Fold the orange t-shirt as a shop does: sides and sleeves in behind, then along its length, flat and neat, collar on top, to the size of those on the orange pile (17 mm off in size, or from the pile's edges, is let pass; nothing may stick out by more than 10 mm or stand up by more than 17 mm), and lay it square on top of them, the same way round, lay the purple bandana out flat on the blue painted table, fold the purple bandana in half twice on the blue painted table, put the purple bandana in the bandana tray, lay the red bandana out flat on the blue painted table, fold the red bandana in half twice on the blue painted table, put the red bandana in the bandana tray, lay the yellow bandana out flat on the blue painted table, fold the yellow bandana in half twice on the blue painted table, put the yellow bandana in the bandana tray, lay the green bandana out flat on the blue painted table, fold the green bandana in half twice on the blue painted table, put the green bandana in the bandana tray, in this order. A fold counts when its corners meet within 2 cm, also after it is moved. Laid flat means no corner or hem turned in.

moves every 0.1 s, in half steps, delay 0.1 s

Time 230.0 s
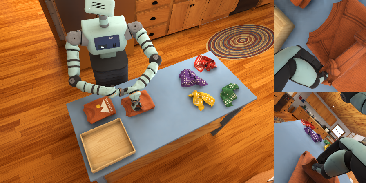C556 R491801448544587521583451528001t513535603i514549605m503548605e384773453 L505801416565573521560433544001t513464602i514450604m503451604e529739476

R494504501 L492504501
hold
hold
hold
hold
hold
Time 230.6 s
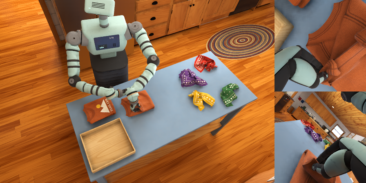C556 R489803447545587522582451528001t513535603i514549605m503548605e383774454 L504803415567571522559432544001t513464602i514450604m503451604e526740475

R498498500500500498500 L498498500500500498500
R496498499 L496498500
R492500499 L494500501502498498500
R490504499502500498500 L492502499501498496500
R488504498501500496500 L490504497501500494500
R485504496501502496500 L488506498503500494500
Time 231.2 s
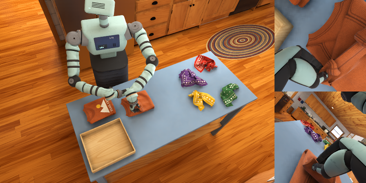C556 R488804446546586523582449527001t513535603i514549605m503548605e382775455 L502804415568570523557430544001t513464602i514450604m503451604e523740474

R483506494 L485506496503498494500
R483506494501500496500 L485506496503498494500
R483506494 L487506496503500494500
R483508496501500496500 L487506496501500494500
R483506496501500496500 L487506496501498494500
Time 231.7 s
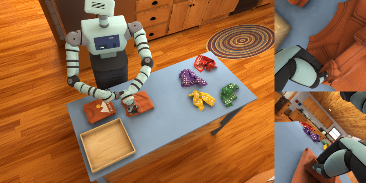C556 R484806445549584523580446526001t513535603i514549605m503548605e379778457 L499806413571565526553426542001t513465602i514450604m503451604e515742471

R485506496502500498500 L488506498501498494500
R487504496502500498500 L490504497501500494500i503516493
R490504497 L492502499501500496500t503480490
R494502499500500498500 L494502501502500498500
R496500500 L496500502m500507497
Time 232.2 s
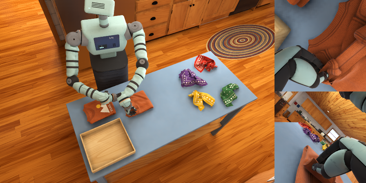C556 R480808443551582525578444526001t513535603i514549605m503548605e377780459 L496808411575560528548422541001t515465602i519451605m504451604e506744470

L498498502500500498500
Li496516493
hold
hold
hold
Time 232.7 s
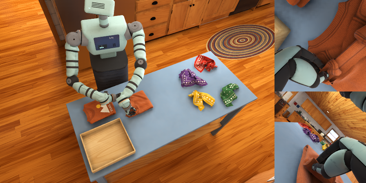C556 R480809442552582525578443525001t513535603i514549605m503548605e377780459 L496809411575559528547421540001t514465602i517451605m503452604e504744470

Li501517493
hold
Lt502479490
Lm501507497
Lm501508497
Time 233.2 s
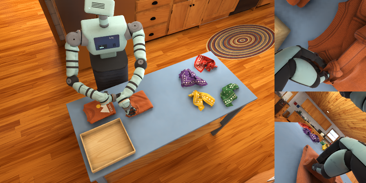C556 R480809442552582525578443526001t513535603i514549605m503548605e377780459 L496809411575559528547421540001t516466603i522452605m503452604e504744470

L500496504t500477489
hold
hold
Lt500476488m500509496
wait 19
Rt502516493i503487495m500496497 Lt499484492i494511495m500504497
R500496502t500496500i504502500m500508500 L500496504t498503499i495496500m500492500
Rt499479501i502515500m500516500 Lt497520501i497483501m500485500
Rt498475501i502519500 Lt498524502i499480501m500481501
Rt499476501i501519500m500515500 Lt499523501i499481500m500485500
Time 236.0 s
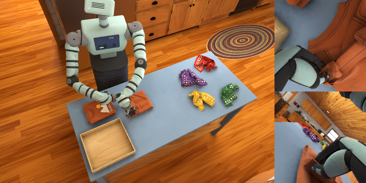C556 R480808442552582525578443525005t514534603i516550605m503552605e377780459 L496809411575559528547421540004t514467603i519451605m503449604e504744470

Rt500488500i501509500m500508500 Lt500511500i499491499m500492500
Rt500496500 Li499497500
Ri500499500m500501500 L500496504
Rt500501500 Li500501500
Li500501500
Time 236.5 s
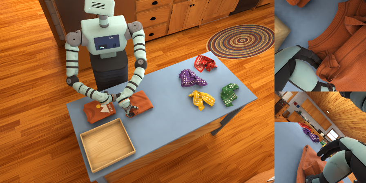C556 R480808442552582525578443525046t513510604i518569605m503568605e377780459 L496809411575559528547421540046t513490604i518431605m503432605e504744470

R502496504 L500496504
R504494503 L503494506
R504494503 L503492506
R504494503 L503492506
R505494505 L503492506
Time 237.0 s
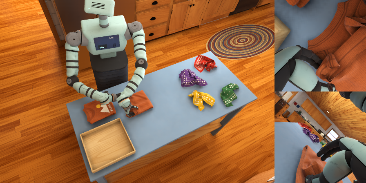C556 R480808443552582525578443526045t513510604i518568605m503568605e377780459 L496808412575559528547421540045t513490604i518432605m503432605e505744470

R505492505e503494494 L505492505
R506492503e505494493 L505492505
R506494503e508496497 L503492506
R504494503 L503492506
R504492503 L503492506
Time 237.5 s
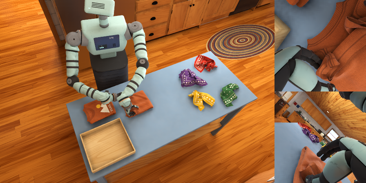C556 R482807443552582525578443525045t513510604i518568605m503568605e378779458 L497807412575559528547421540045t513490604i518432605m503432605e507743470

R504494503 L503492506
R502494504 L503492506
R502494504
L500496504
L500496504
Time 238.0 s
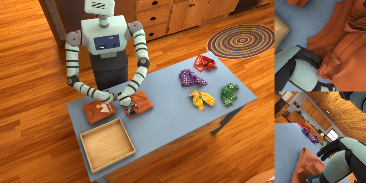C556 R483806443552582525578443525045t513510604i518568605m503568605e379779458 L497806413575559528547421540045t513490604i518432605m503432605e509742470

hold
hold
R498494502 L498494502
R498490502 L496490502
R496484500 L494484501
R494482499 L494480499
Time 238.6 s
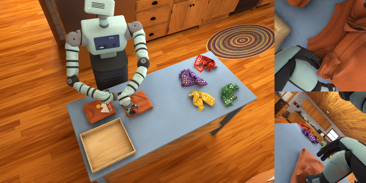C556 R483805443552582525578443526045t513510604i518568605m503568605e378779457 L497805413575559528547421540045t513490604i518432605m503432605e509742470

R494478499 L492480499
R494476499 L490478499
R494480499 L492480499
R496482500t500503500i500497500m500497500 L494484501t500497500i500503500m500502500
R498488502t500509500i500492500m500492500 L496488500t500491500i500508500m500508500
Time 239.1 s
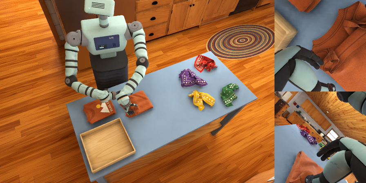C556 R481800442552582525578443525045t513510604i518568605m503568605e376776456 L495800411575559528547421540045t513490604i518432605m503432605e507740469

R500492502t500512500i500488500m500488500 L498492502500500502500t500488500i500512500m500512500
R502496502498500502500t500511500i500488500m500488500 L502494504499500506500t500489500i500512500m500512500
R504496503497500506500t500510500i500488500m500488500 L507494505495500511500t500490500i500512500m500512500
R507496505495498511500t500509500i500495500m500495500 L507494509494502517500t500491500i500506500m500505500
R509496505494498513500t500503500i500495500m500495500 L509496511493502521500t500497500i500505500m500505500
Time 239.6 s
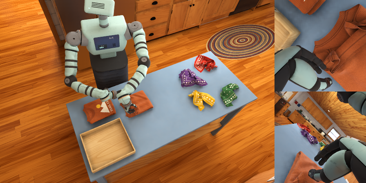C556 R481799442549584523580446526016t513524604i518553605m503553606e376775454 L495799411572564527552425542017t513476604i518447606m503447605e510739470

R511498505492498515500t500503500 L513496510491502525500t500498500m500503500
R513496506490498517500t500502499i500497499m500498499 L513494510490502530500t500501500m500501500
R513496506490496519500t501509497i500493498m500496498 L516496512490502531500t500493498i500505498m500502499
R515496506488496520500t500501500i500499500m500499500 L516496514488502534500t500499500i500501500m500501500e562510531
R515496508489498522500t500505499i500496499m500498500 L516496514488502536500t500497499i500503499m500501500
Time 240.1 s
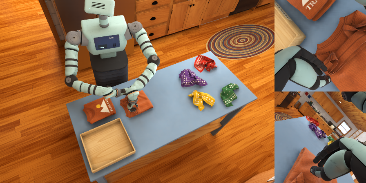C556 R484799443534592517587462533004t513531603i518547604m503548604e380767449 L497799413553583518570446546007t513471604i518452605m503450605e527740475

R515496508489498522500t501509497i500494498m500497499 L518496514488502536500t501492498i499505498m500503499
R515496506489496522500t500498501i500502501m500501500 L518496514486502536500t500500501i500499500m500500501
R515496508489496522500 L518496512486502536500t500499500i500501500m500501500
R513498508489496522500 L516498512488504534500t500495498i500503499m500502499
R513498506488498520500m500501501 L514498512490504531500t499502501i500497501m500499500
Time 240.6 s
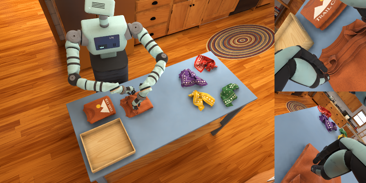C556 R488800444514599508591484538005t513531604i518548605m503549605e389757444 L501799416522597506584478549003t513468604i518454604m503451605e543746487

R513496506490498517500i500501500 L514498512492502529500
R511496507492498515500 L513500510491500525500m500498501
R509498505494498513500 L511500509491502521500
R506498503493498511500 L509500509494502519500t500501500
R502498504495498507500 L505500507496500513500
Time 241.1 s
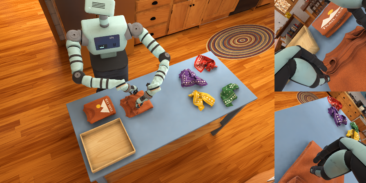C556 R491800445498600500591501541007t513529604i518549605m503549605e399750443 L505800418497600497588504548007t512470605i518451605m503451605e550753497

R500498504499500504500 L503500506497500506500
R500502504 L500502504
R500506504 L499504504
R498510502 L499508504
R498512502e504504501 L500512504
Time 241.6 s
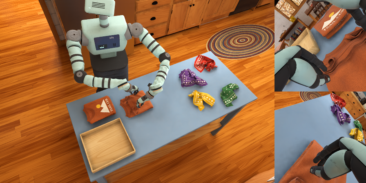C556 R492801446495600499591505541007t513529604i518549605m503549605e402749444 L506801419492600496587509548007t512471604i518451605m503451605e551756500

R500514502 L500516502
R500518502 L498518502
R498520502 L499518504500500500500
R498518502 L500518504
R499518504 L500518502
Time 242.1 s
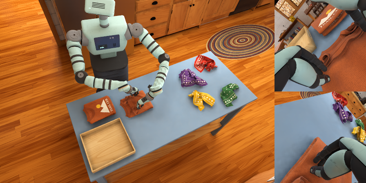C556 R492807446495600499591505541007t513529604i518549605m503549605e403751445 L506807420492600496588509548007t512471604i518451605m503451605e550759500

R499516504 L498516502
R498514500 L498514502
R498512500 L498510502
R498506502 L498506502
R498502502 L498502502
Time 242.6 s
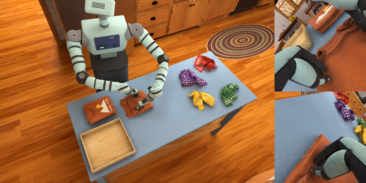C556 R493812446495600499591505541007t513529604i518549605m503549605e404754446 L506812420492600496587509548007t512471604i518451605m503451605e548761501

hold
hold
R496496502
hold
hold
hold
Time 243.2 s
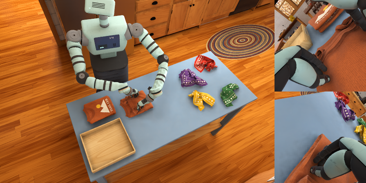C556 R493812446495600499591505541007t513529604i518549605m503549605e404755446 L506812420492600496587509548007t512471604i518451605m503451605e548762501

R496496500 L496496500
R494496501 L494496501
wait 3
R498498502
L498498500
hold
R496498500 L496498502
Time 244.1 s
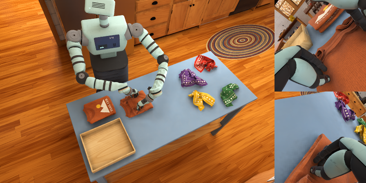C556 R492812446495600499591505541007t513529604i518549605m503549605e403755446 L506812420492600496587509548007t512471604i518451605m503451605e548762500

L496498502
R498498502
R498498502
L498498502
hold
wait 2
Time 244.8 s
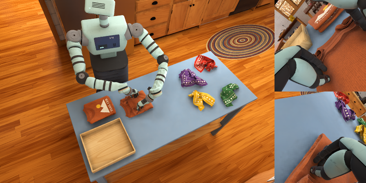C556 R492812446495600499591505541007t513529604i518549605m503549605e403755446 L506813420492600496587509548007t512471604i518451605m503451605e548762500

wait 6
R498496502498500502500t500496500i500504500m500504500
R498496500495500507500t500490500i500510500m500510500 L498498502
R498494500493498511500t500485500i500515500m500512500 L498500502502500498500
R498492502494498513500t500482500i500518500m500515500 L498502502501500496500
R498490500492500513500t500481500i500519500m500516500 L499502504501500496500
R498490500492500515500t500482500i500518500m500519500 L499502504
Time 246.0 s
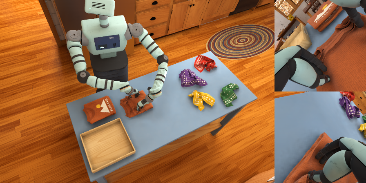C556 R492812446488599494590513541032t513516605i518562606m503560605e406752446 L506813420494600496588507548007t512471604i518451605m503451605e548762500

R496490502492500517500i500514500m500515500 L500500502502500498500
R496490502490500519500 L500500502t501500500
R498488500489500522500i500504499
R498488502489500524500i500502499
R498488502489500524500 L498498502i500501500
